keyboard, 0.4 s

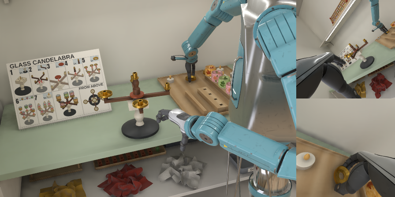R 172 743 1751, 0 100 0, 25 0 97, 53, tips 15 10 124, 24 78 125, 6 79 125. L 30 590 949, -31 84 44, 49 54 -68, 96, tips 15 12 123, 21 -106 124, 4 -106 125. Base. Camera 763, -3 44 90, 100 8 0

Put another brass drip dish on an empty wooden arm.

R> a23 r42 s18 e2 x14
